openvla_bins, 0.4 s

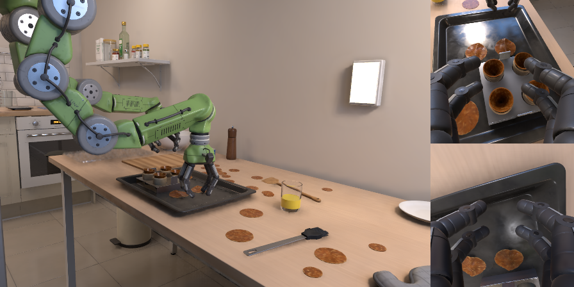R -53 146 1008, -4 98 18, -90 5 -44, 35, tips 19 -26 146, 18 25 147, -18 25 147, -18 -26 146. L -189 10 1267, 35 69 -64, -90 5 -44, 52, tips 18 34 147, 18 -34 146, -18 -34 146, -18 34 146. Base. Camera 372, 3 -99 -17

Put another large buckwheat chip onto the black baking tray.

176 140 52 128 128 128 73 128 128 128 128 128 128 128 128 128 128 128 128 128 128 128 128 128 128 104 128 128 128 128 128 128 128 128 128 128 128 128 128 128 128
